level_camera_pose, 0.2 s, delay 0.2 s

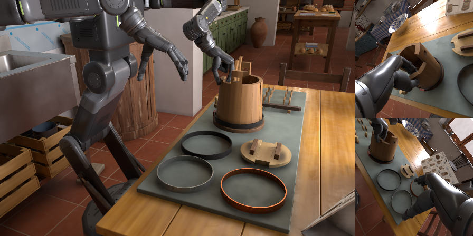R -48 222 780, 0 100 1, 100 0 10, 96, tips 15 -12 123, 21 106 124, 4 106 125, -13 107 122, -28 104 102. L 163 332 1068, -2 100 -4, -99 -2 -10, 9, tips 15 -34 124, 23 -58 126, 6 -58 125, -10 -43 55, -22 -41 50. Base. Camera 1315, -1 41 91, 100 2 0
R488556445500600501600500510096t500500500i500500500m500500500r500500500l500500500 L541583517498600496401498490009t500500500i500500500m500500500r500500500l500500500 B500500500

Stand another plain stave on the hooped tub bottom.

R488556445500600500600500509096 L541585517496600496401496490000t501487496i499507497m500507497r500501500
